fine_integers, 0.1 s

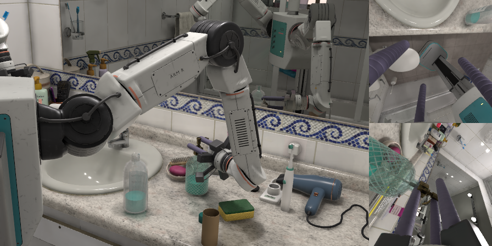R 453 -632 1029, 96 28 -2, -27 94 18, 37. L 566 -95 1138, -22 -21 -95, -54 -79 30, 116. Camera -753 -169 1551, 89 -31 -33, -32 -95 4
45277,-63242,102941,-791,16000,3653,3699,56597,-9469,113783,27277,-8600,-2208,11600

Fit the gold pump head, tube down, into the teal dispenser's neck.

45237,-63242,102491,-795,16007,3646,3335,56590,-9470,113788,27278,-8598,-2214,11600
